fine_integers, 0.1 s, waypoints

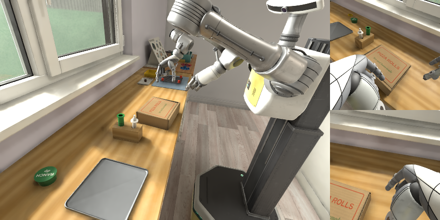R 568 -93 154, -12 44 -89, 97 -16 -20, 54, tips 11 3 134, 16 99 135, 7 47 80, -11 43 71. L 402 -15 172, 33 -58 -74, -64 -72 27, 52, tips 11 -4 134, 17 -98 135, 6 -47 81, -11 -43 71. Base. Camera 400 825 468, 15 -86 -48, -98 -21 7
56767,-9274,15428,-20997,-17009,-2626,5377,1082,306,13373,1617,9878,13539,711,4728,8004,-1076,4327,7114,40150,-1465,17237,24288,-7916,7300,5223,1095,-409,13420,1655,-9823,13506,624,-4680,8058,-1079,-4305,7125,0,0,0

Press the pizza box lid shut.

55876,-11251,16245,-20927,-16932,-2366,5278,1099,311,13377,1620,9887,13539,712,4729,8014,-1077,4322,7030,40121,-1501,17242,24283,-7909,7302,5226,1060,-506,13415,1644,-9869,13507,623,-4680,7994,-1083,-4359,7010,-8,45,1
